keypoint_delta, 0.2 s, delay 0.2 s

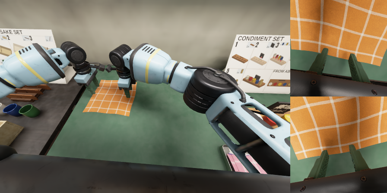R -88 407 350, 1 100 0, 11 0 99, 46. L -286 407 376, 0 100 -1, -11 -1 -99, 46. Base. Head 4 52. Camera 455, 0 79 61, 100 0 0

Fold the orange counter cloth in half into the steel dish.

R501524503 L499524500 B500500500
